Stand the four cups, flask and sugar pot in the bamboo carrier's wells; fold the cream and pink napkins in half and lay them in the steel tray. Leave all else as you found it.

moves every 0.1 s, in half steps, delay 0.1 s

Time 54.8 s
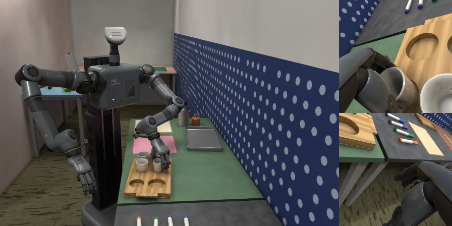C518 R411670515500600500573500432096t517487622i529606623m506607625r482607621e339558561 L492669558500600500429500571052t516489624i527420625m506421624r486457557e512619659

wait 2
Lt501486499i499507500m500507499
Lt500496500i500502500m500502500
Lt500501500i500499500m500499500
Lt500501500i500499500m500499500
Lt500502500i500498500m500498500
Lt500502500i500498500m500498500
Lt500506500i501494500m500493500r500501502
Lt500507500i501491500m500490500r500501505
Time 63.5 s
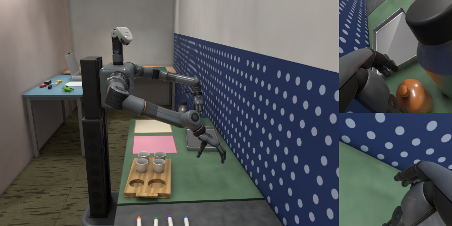C518 R554651551500600500598500480096t517487622i529606623m506607625r482607621e445577539 L556659749500600500485500599083t517503624i528404625m506404624r487460566e471590781

L496542499
L499546499
L500546500t500498500i500502500m500503500
L500538500t500495500i500504500m500505500
L499526499i500504500m500505500
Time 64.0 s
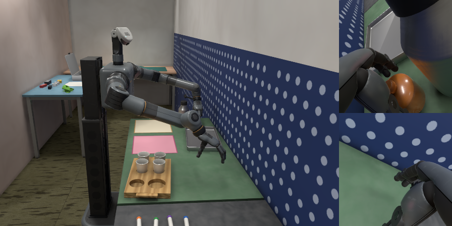C518 R554651551500600500598500480096t517487622i529606623m506607625r482607621e445577539 L555670748500600500485500599082t517502624i528404625m506404624r487460566e472595778

L499512501t500496500i500504500m500505500
Lt500496500i500504500m500505500
L500500500t500496500i500504500m500505500
Lt500496500i500504500m500505500
Lt500501500i500504500m500505500
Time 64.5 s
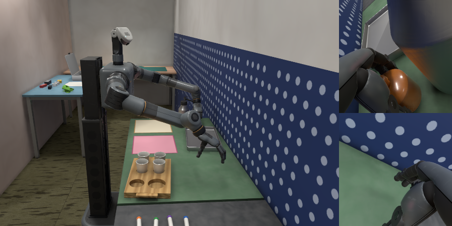C518 R554651551500600500598500480096t517487622i529606623m506607625r482607621e445577539 L555674748500600500485500599067t517496624i527411625m506413624r487460566e472597778

Li500505500m500505500
Li500504500m500499500
Li500505500m500499500
Li500505500
Lt500495500i500502500m500503500
Lt500484500i500505500m500508499r500499498
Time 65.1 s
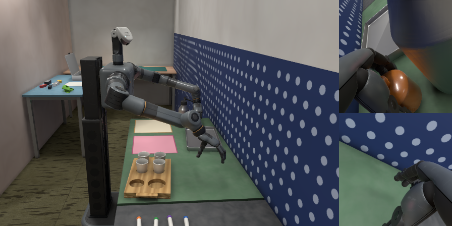C518 R554651551500600500598500480096t517487622i529606623m506607625r482607621e445577539 L555674748500600500485500599064t517497624i527418625m506415625r487460566e472597777

Lt501475499i499509499m500512498r500500497
Lt501476499i499511499r500500497
Lt502475497i499514498m500513497r500500497
Lr500500497
Lr500500497
Li499513499r500500497
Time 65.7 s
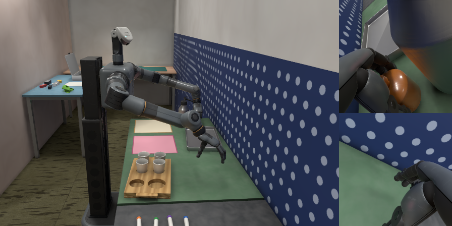C518 R554651551500600500598500480096t517487622i529606623m506607625r482607621e445577539 L555674748500600500485500599059t516494624i527418625m506418624r487460562e472597777

L500496500
L500484500m500512498r500499497
L500466497
L500444494e495468514
L500430486r500499499
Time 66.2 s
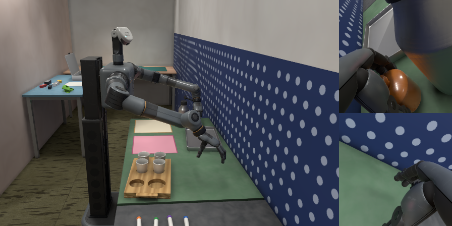C518 R554651551500600500598500480096t517487622i529606623m506607625r482607621e445577539 L555671748500600500485500599059t516494624i527418625m506418625r487459557e471596778

L504436462500496500500
L506456436499494501500
L511472414499492501500
L509482398500488500500
L505486394500486500500e517496488
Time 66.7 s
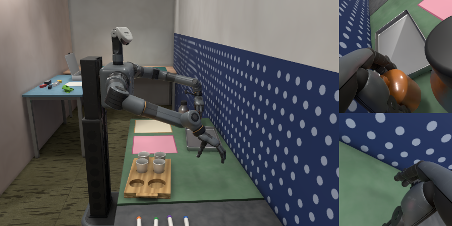C518 R554651551500600500598500480096t517487622i529606623m506607625r482607621e445577539 L557657735500600500481500598059t516494624i527418625m506418625r486458557e472590780

L502486394500484500500e518494487
L497488394500482500500e520498485
L494488394499480499500t503475498r500499500e521500484
L492488393499478499500
L491490394500476500500
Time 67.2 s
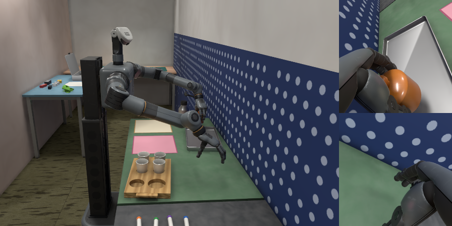C518 R554651551500600500598500480096t517487622i529606623m506607625r482607621e445577539 L557654706500600500465500594059t517494624i527418625m506418625r486458556e477589776

L490490393500476500500
L490490393499476499500
L488488394499476499500
L488490394500476500500
L488490394500476500500
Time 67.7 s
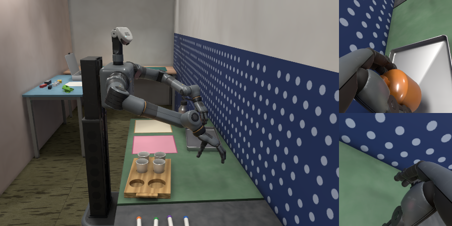C518 R554651551500600500598500480096t517487622i529606623m506607625r482607621e445577539 L554652677500600500445500584059t517494624i527418625m506419625r486457557e485593766

L490490396499476499500
L490490396499476499500e533522426
L490490396500476500500e532516417
L490488393500476500500e529514409
L488490394500476500500e524514403
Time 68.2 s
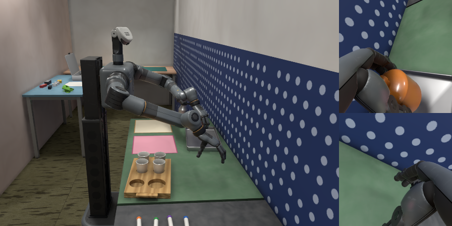C518 R554651551500600500598500480096t517487622i529606623m506607625r482607621e445577539 L551650648500600500428500569059t517494624i527418625m506419625r486457557e495600746

L490490396500476500500e518508401
L490490396499476499500e512502395
L490490404499478499500
L490492415500482500500
L492494437500486500500
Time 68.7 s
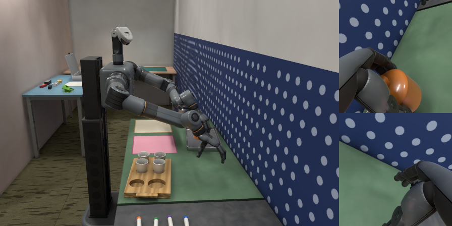C518 R554651551500600500598500480096t517487622i529606623m506607625r482607621e445577539 L549647619500600500414500552059t517494624i527418625m506419625r486457557e499602719

L495494459499490499500
L498496482
hold
hold
hold
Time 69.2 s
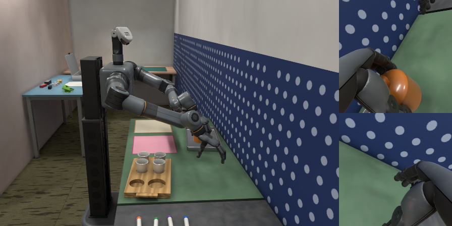C518 R554651551500600500598500480096t517487622i529606623m506607625r482607621e445577539 L547647609500600500411500545059t517494624i527418625m506419625r486457557e498601708

hold
L499498499 B500500494
B500500484
B500500471
R497500497 B500500459
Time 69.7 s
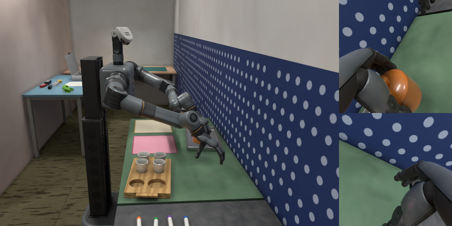C518 R551651547500600500597500477096t517487622i529606623m506607625r482607621e443577539 L546647606500600499412500547059t517494624i527418625m506419625r486457557e498601706

R496500496 L497498497 B500500449
L497498497 B500500441
R497498500 B500500435
R497498500 L499498499 B500500430
B500500425
